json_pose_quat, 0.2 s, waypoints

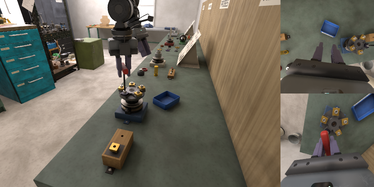R 325 56 218, 0 0 -100, 84 54 0, 21. L 350 295 234, 47 -15 -87, -31 -95 0, 30. Base. Camera 526 -423 424, -24 84 -50, 96 28 1
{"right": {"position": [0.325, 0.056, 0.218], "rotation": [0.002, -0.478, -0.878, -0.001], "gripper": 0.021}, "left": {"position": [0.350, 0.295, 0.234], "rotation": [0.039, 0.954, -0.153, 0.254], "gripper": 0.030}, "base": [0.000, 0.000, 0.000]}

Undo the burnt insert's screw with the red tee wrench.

{"right": {"position": [0.326, 0.056, 0.216], "rotation": [0.002, -0.264, -0.964, -0.001], "gripper": 0.000}}
